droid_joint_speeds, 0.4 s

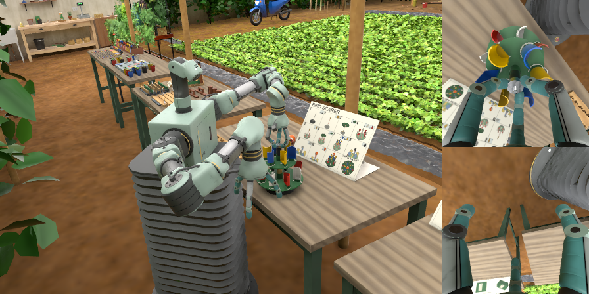R joints 102 62 -76 126 -121 134 107, 368 -291 277, 1 0 -100, -1 100 0, 142, tips 0 -82 147, 71 41 147, -71 41 147. L joints 109 56 -96 134 -111 109 -109, 353 237 225, 0 0 -100, -88 -48 0, 23, tips 0 18 146, 12 -15 146, -21 -3 146. Torso joints 320. Base. Camera 630 -1276 942, -31 85 -42, 95 30 -9

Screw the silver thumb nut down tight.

[0.00, 0.00, 0.00, -0.01, 0.00, 0.00, -0.01, 0.00, 0.000, 0.000, 0.000, 0.000, 0.000, 0.000, 0.000, 0.000, 0.000, -0.07, -0.01, 0.07, -0.01, -0.05, 0.06, 0.67, 0.95, -0.003, 0.002, 0.001, 0.005, 0.010, 0.001, 0.006, -0.011, 0.001, 0.000, 0.000, 0.000, 0.000]
